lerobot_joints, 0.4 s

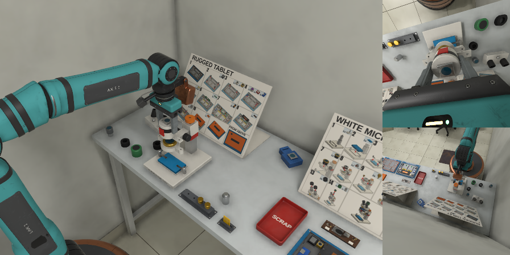R joints -4 -11 110 1 80 -2, 545 39 205, 1 1 -100, -10 100 1, 60. Base. Camera 28 -745 934, 49 61 -62, 77 -64 -3
{"j1.pos": -3.8, "j2.pos": -11.3, "j3.pos": 110.2, "j4.pos": 0.6, "j5.pos": 80.3, "j6.pos": -1.9, "grip.pos": 54, "forward.pos": 0.0, "left.pos": 0.0, "turn_left.pos": 0.0}

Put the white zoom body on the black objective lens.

{"j1.pos": -3.5, "j2.pos": -11.2, "j3.pos": 111.4, "j4.pos": 0.5, "j5.pos": 79.0, "j6.pos": -2.3, "grip.pos": 49, "forward.pos": 0.0, "left.pos": 0.0, "turn_left.pos": 0.0}
